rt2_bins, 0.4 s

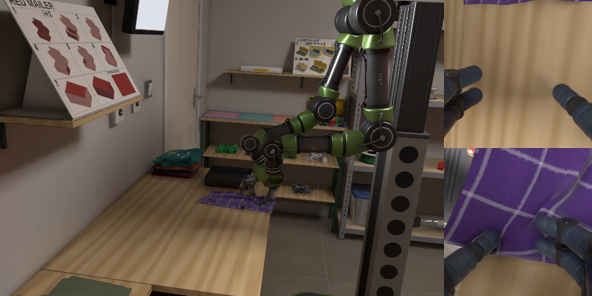R 392 -64 20, -2 25 -97, 93 35 7, 33, tips 0 -27 146, 12 24 147, -12 24 147. L 412 182 112, 54 -28 -79, -83 -2 -56, 65, tips 0 42 145, 12 -41 147, -12 -41 147. Base. Camera 295 1584 678, 16 -95 -27, -98 -18 4

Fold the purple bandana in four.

0 117 129 128 127 129 137 190 128 130 128 128 128 128 128 128 128 128 128 128 128 128 128 121 128 128 128 128 128 128 128 128 128 128 128 128
